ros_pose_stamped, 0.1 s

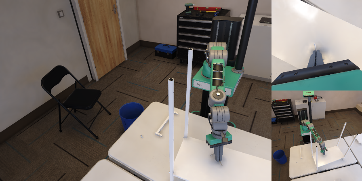R 712 248 144, 15 15 -98, 72 -69 0, 3. Camera 1398 333 1050, -63 -52 -58, -57 82 -11
pose: {position: {x: 0.7121, y: 0.2483, z: 0.1440}, orientation: {x: -0.915, y: -0.389, z: -0.097, w: 0.040}}
gripper: {position: 0.0027}

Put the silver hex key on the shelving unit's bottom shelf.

pose: {position: {x: 0.7121, y: 0.2484, z: 0.1399}, orientation: {x: -0.915, y: -0.389, z: -0.096, w: 0.040}}
gripper: {position: 0.0207}
